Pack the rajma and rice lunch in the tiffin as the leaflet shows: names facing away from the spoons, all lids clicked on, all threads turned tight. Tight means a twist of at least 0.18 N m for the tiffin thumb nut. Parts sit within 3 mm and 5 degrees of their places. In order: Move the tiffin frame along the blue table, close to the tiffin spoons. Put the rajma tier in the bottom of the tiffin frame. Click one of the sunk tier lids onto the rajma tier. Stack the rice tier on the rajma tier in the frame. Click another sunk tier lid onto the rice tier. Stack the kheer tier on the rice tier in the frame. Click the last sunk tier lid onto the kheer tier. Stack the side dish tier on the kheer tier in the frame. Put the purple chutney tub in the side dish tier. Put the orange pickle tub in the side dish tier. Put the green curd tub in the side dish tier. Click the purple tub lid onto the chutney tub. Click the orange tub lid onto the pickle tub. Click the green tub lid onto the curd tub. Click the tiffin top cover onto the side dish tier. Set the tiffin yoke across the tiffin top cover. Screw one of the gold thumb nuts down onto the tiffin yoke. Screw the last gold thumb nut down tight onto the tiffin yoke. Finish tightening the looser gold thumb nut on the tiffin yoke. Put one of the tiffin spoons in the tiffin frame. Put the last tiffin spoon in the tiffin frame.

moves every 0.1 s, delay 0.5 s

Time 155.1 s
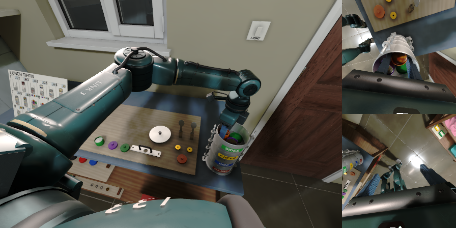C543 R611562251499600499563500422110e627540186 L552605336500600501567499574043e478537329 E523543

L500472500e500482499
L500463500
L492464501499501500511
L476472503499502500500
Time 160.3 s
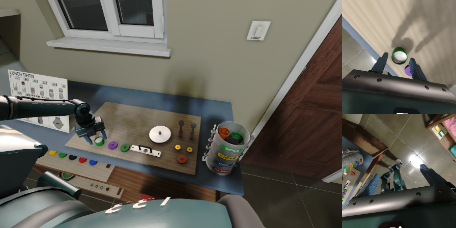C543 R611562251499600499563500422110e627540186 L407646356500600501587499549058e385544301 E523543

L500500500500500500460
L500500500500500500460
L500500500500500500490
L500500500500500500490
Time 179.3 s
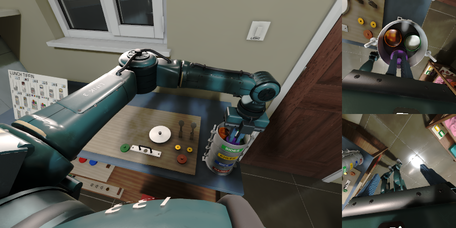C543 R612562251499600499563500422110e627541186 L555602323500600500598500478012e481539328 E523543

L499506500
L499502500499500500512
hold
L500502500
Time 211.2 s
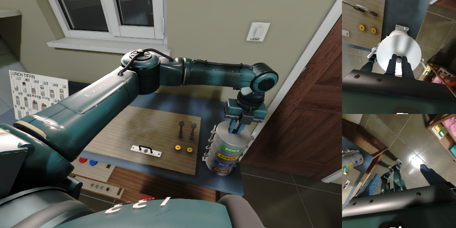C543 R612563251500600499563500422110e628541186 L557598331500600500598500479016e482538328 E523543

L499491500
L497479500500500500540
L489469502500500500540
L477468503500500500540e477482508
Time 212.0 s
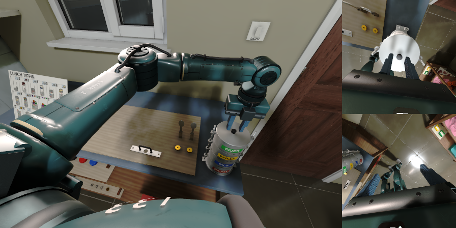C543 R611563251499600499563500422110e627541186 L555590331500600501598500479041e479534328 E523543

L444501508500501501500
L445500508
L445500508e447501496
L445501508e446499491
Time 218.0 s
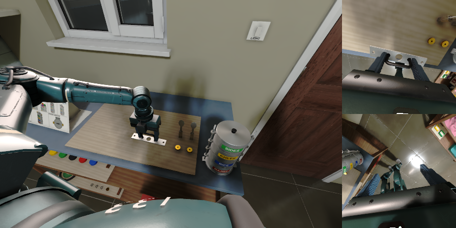C543 R612562251500600499563500422110e627541186 L479618343500600500597500474067e409544324 E523543

L534460495
L537462494
L540465494
L544471493499499499500
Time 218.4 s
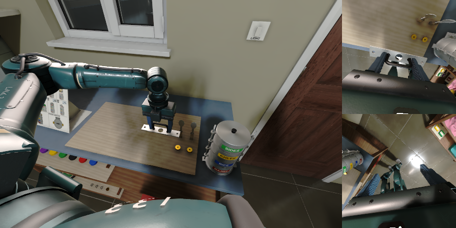C543 R612562251500600499563500422110e627541186 L493601340500600500597500475067e421537329 E523543

L547476493
L550484493500499500500e550489500
L551490493e551489496
L552496492501499500500
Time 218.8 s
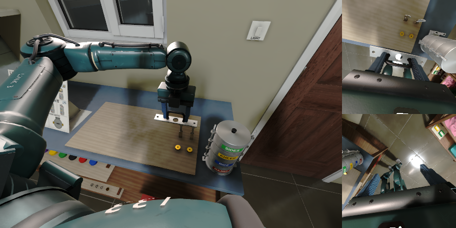C543 R612562251500600499563500422110e627541186 L508584338500600500597500476067e435530333 E523543

L552499492
L549500493
L543501494
L531504496500499499500
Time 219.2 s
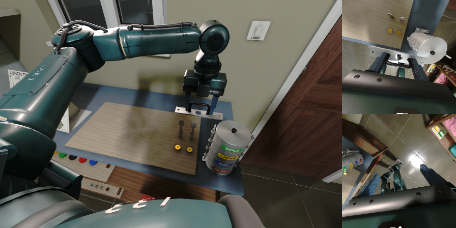C543 R612562251500600499563500422110e627541186 L529575335499600499597500478067e456525333 E523543

L519507498
L509506500
hold
L500500500
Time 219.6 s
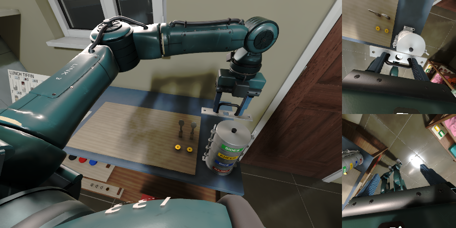C543 R611562251500600499563500422110e627540186 L550574332499600500598501478067e477525328 E523543

hold
hold
hold
hold
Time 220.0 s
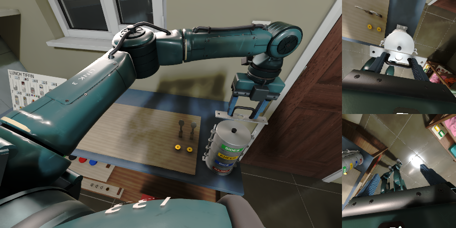C543 R612562251500600499563500422110e627541186 L557576331500600500598500479067e482527326 E523543

L500506501
L500512501500501500500
L499515501
L499515500e497505502
L500515500e499503501
L500515500
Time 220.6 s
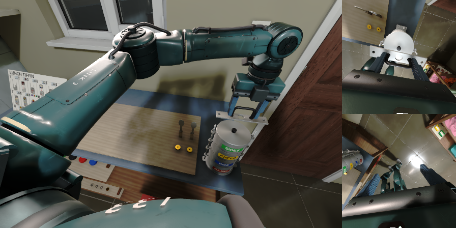C543 R612562251499600499563500422110e627541186 L557577331500600500598500479067e482527326 E523543

L501513500
L500510500
L500508500
L500506500
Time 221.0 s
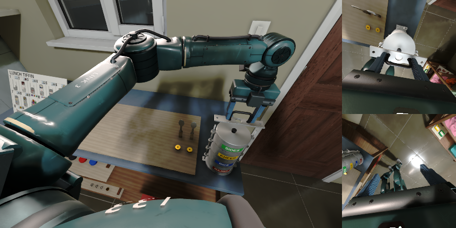C543 R612562251499600499563500422110e627541186 L557583331500600500598500478067e481530327 E523543

L500503500
hold
L500500500
hold
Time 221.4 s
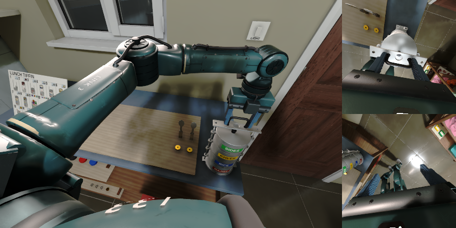C543 R611562251499600499563500422110e627541186 L557589331500600500598500478067e481533327 E523543

L500500500
L500503500
L500506500
L500508500
L500507500
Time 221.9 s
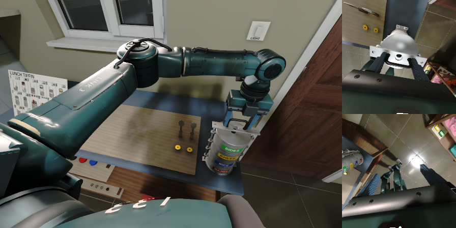C543 R612562251499600499563500422110e627541186 L557590331500600500598500478067e482533327 E523543

L500507500
L500507500501500500510
L500505500501500500505
hold
hold
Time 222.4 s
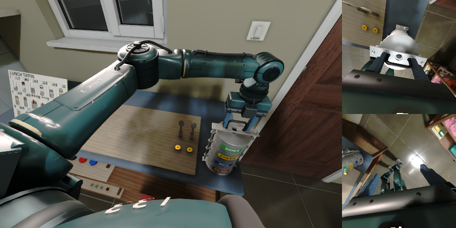C543 R612562251499600499563500422110e627541186 L557592331500600500598500478067e482534327 E523543

hold
L502500502
L505500503
L504500502
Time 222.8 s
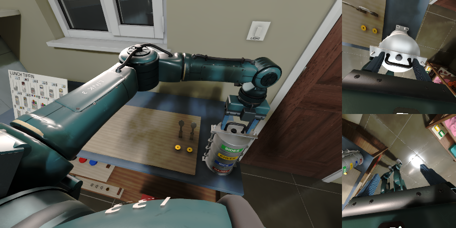C543 R612562251499600499563500422110e627541186 L557595331500600501598500478072e482536327 E523543

L501500500
L496500497
L492500494
L493500496
hold
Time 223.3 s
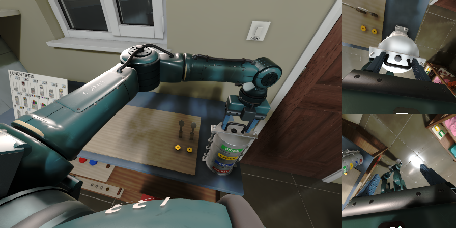C543 R612562251499600499563500422110e627541186 L558595332500600501598500479072e483536327 E523543

L501500501499500500500
L503500502
L503500502
hold
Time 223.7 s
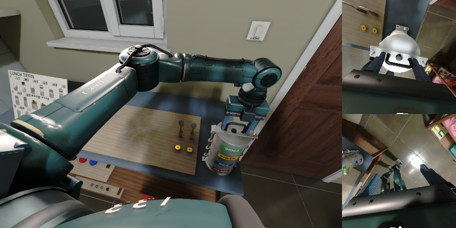C543 R611562251499600499563500422110e627541186 L556595330500600501598500479072e480536328 E523543

hold
hold
L500489500500500500507
L500478500
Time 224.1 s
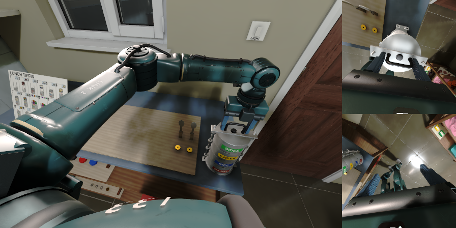C543 R612562251499600499563500422110e627541186 L557595331500600500598500479072e481536328 E523543

L500466500
L497462501500499500466e499477498
L485465505500497500500
L470474510500493500500
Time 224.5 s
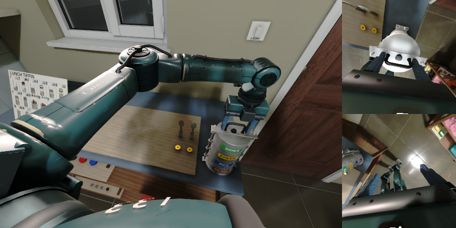C543 R612562251499600499563500422110e627541186 L557594331500600500598500478073e481535328 E523543

L458486515500490500500
L452495518500489500500
L450500518500489501500
L449501517499488501500e452500507
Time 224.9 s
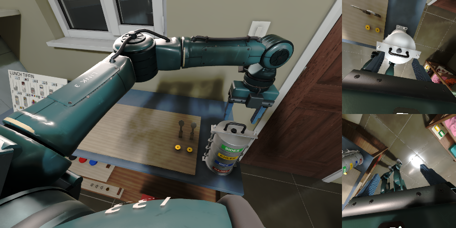C543 R611562251499600499563500422110e627541186 L554579332500600500598500480066e479527328 E523543

L449502517499488500500e450498503
L451505517500489500500
L457518515500490501500
L465531513500492501500
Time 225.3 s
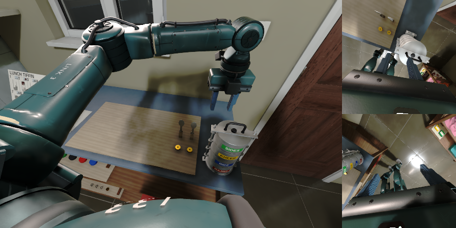C543 R612562251499600499563500422110e627541186 L535575339501600501600499496045e460526333 E523543

L478544508500495500500
L490550504500498500500
L497553501
L499554501e503522502
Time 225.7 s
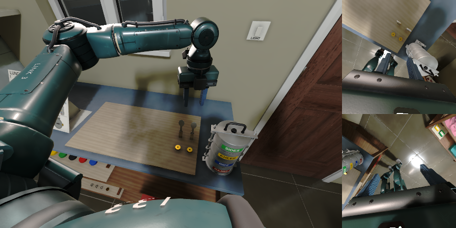C543 R612562251499600499563500422110e627541186 L515578346501600501599499512045e440527333 E523543

L500554501e506522501
L500553500e506524500
L500553499500500500500e508523500
L500552500
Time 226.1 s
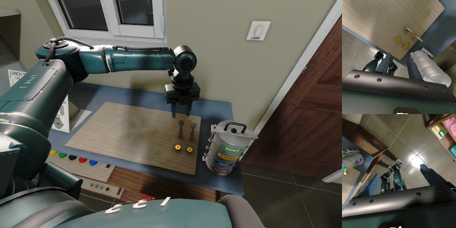C543 R612562251499600499563500422110e627541186 L509598348500600500599500517045e435537334 E523543

L500550500
L501543501
L500533500
L500522500
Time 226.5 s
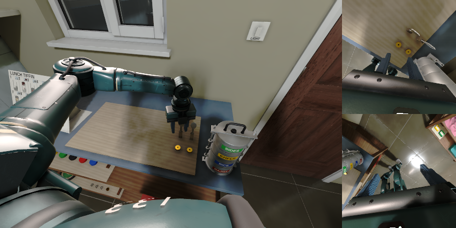C543 R612563251499600499563500422110e627541186 L509622348500600500599500517045e437547334 E523543

L500511500
hold
hold
hold
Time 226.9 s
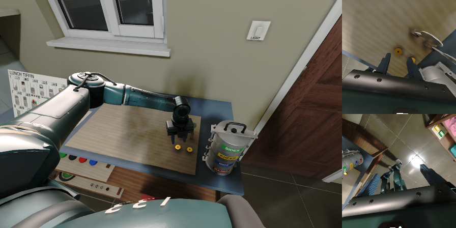C543 R612562251500600499563500422110e627541186 L509640348500600500599500517045e441556333 E523543

hold
hold
hold
L499508500
L498516500
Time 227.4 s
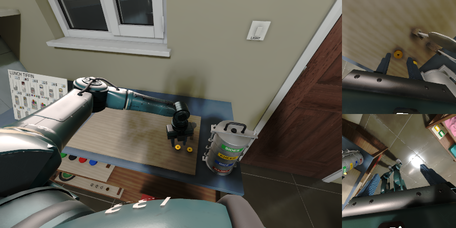C543 R612562251499600499563500422110e627541186 L509642348500600500599499517045e441558332 E523543

L498519500
L499516501
L500510500500499500500
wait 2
L500500499500500500460
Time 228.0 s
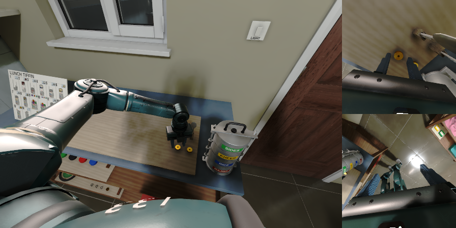C543 R612562251499600499563500422110e627541186 L509647348500600500599500517045e442560332 E523543

L500500500500500500460
L500500500500500500462
hold
hold
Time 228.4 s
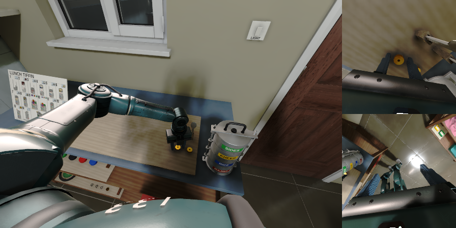C543 R612562251499600499563500422110e627541186 L509650348500600500598500518045e443562331 E523543

hold
hold
hold
L500489500e499491502
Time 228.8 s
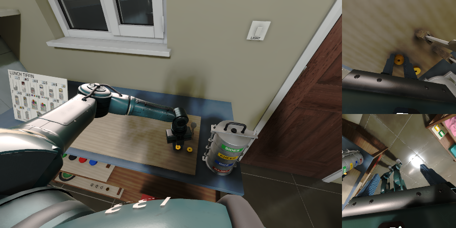C543 R612562251499600499563500422110e627541186 L509650348500600500598500518024e443562331 E523543

L500477500e497484504
L500464500
L500457499
L500450500
L500447500
L500446500e493474502
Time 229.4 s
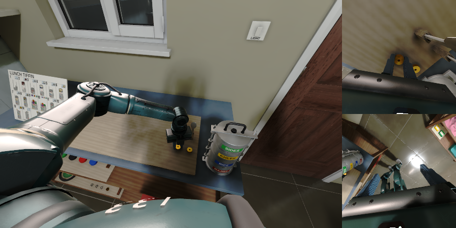C543 R612562251500600499563500422110e627541186 L509646348501600500598499518023e442559332 E523543

L500446500e494473501
L501446500e495474501
Re501501500 L501446500e497474500
L500447500e498476499
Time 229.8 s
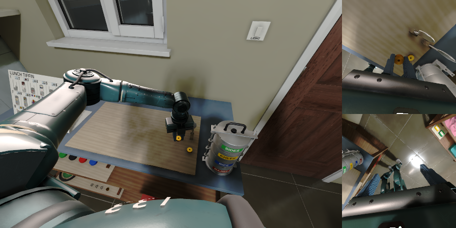C543 R612562251499600499563500422110e627541186 L509626348501600500598499518023e437549333 E523543

L501446500e498474498
L506449496500502500500
L515453492500504500500
L528468484500506501500
